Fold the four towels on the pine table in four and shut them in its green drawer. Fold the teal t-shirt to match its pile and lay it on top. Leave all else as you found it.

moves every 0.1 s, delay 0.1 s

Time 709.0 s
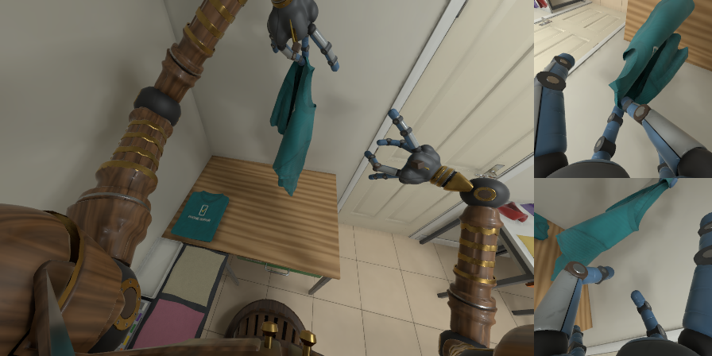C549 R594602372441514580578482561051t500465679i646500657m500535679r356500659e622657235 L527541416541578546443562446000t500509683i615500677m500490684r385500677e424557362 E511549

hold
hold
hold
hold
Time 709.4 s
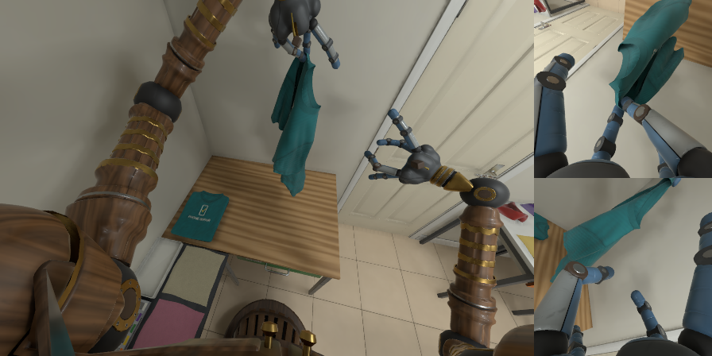C549 R594602372441514580578482561051t500465679i646500657m500535679r356500659e622657235 L527541416541579546442562447000t500509683i615500677m500491684r385500677e425556362 E511549

hold
hold
hold
hold
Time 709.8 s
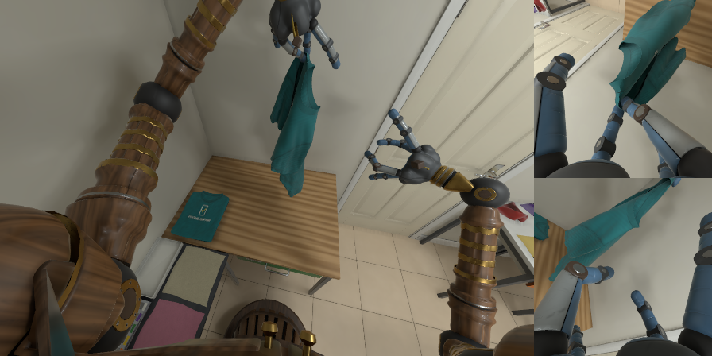C549 R594602372441514580578482561051t500465679i646500657m500535679r356500659e622657235 L527541416541579547442562447000t500509683i615500677m500491684r385500677e425556362 E511549

L497499499
hold
hold
hold
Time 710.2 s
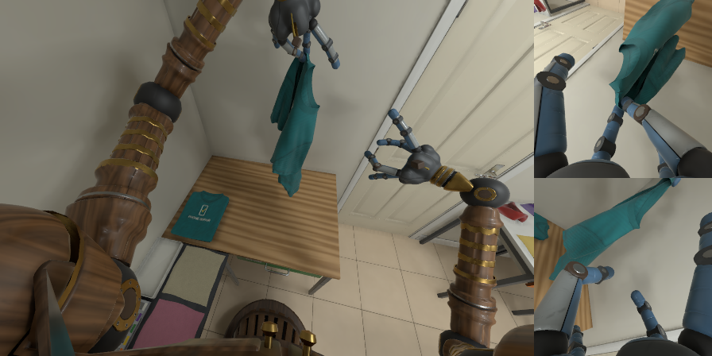C549 R594602372441514580578482561051t500465679i646500657m500535679r356500659e622657235 L527541416541579546442562447000t500509683i615500677m500491684r385500677e425556362 E511549

hold
hold
hold
hold
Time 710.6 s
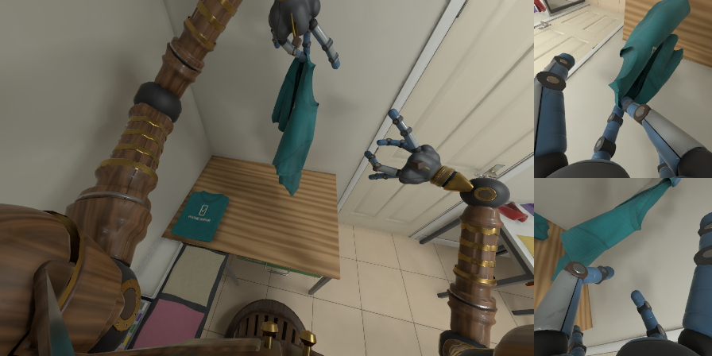C549 R594602372441514580578482561051t500465679i646500657m500535679r356500659e622657235 L527541416541579546442562447000t500509683i615500677m500491684r385500677e425556362 E511549

hold
hold
hold
hold
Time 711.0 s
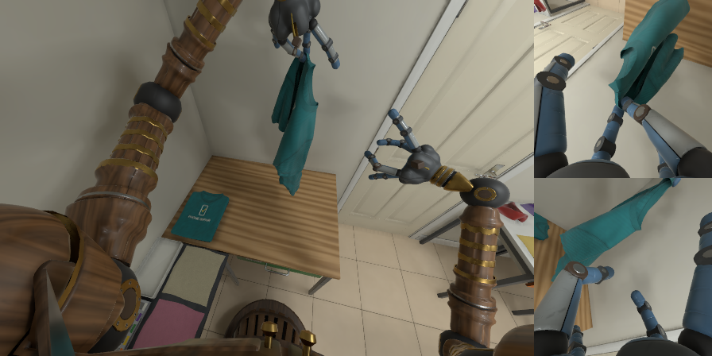C549 R594602372441514580578482561051t500465679i646500657m500535679r356500659e622657235 L527541416541579547442562447000t500509683i615500677m500491684r385500677e425556362 E511549

hold
hold
hold
hold
